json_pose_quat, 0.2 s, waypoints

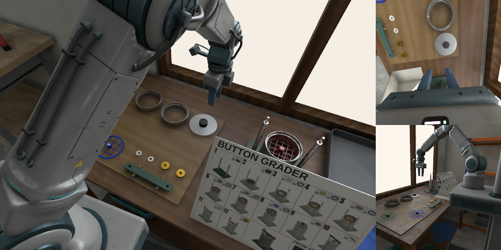R 590 -169 237, 0 0 -100, 98 -18 0, 34. Base. Camera 59 -264 753, 59 21 -78, 35 -94 2
{"arm": {"position": [0.590, -0.169, 0.237], "rotation": [0.000, 0.767, 0.642, -0.001], "gripper": 0.034}, "base": [0.000, 0.000, 0.000]}

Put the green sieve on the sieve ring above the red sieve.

{"arm": {"position": [0.580, -0.017, 0.200], "rotation": [0.003, 0.837, 0.547, 0.001], "gripper": 0.037}}
